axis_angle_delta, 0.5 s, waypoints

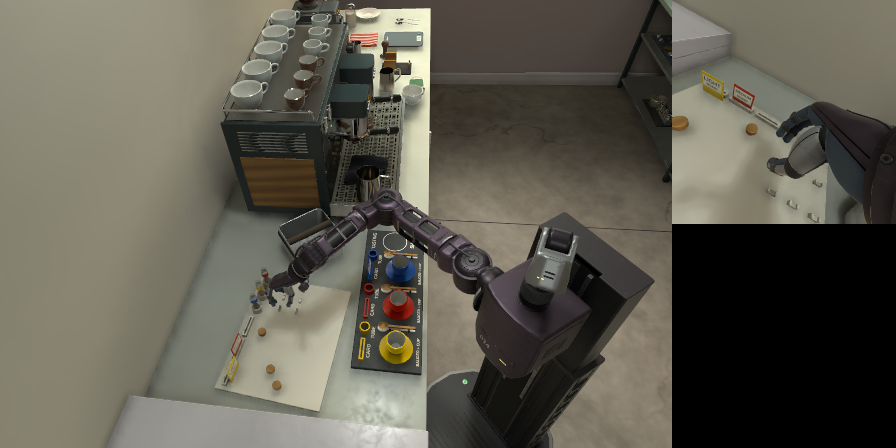R 498 -460 71, 21 19 -96, 76 -65 3, 30, tips 12 18 104, 20 61 106, 6 61 105, -8 34 55, -18 33 50. Base. Camera 633 297 1208, -27 -61 -74, -87 48 -8

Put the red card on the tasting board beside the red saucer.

position: 15.9 0.7 -2.6; rotation: 0.82 -0.55 -0.14 13.7; gripper: 3.0; thumb: 0.0 0.0 0.0; index: 0.0 0.0 0.0; middle: 0.0 0.0 0.0; ring: 0.0 0.0 0.0; little: 0.0 0.0 0.0
base: 0.0 0.0 0.0
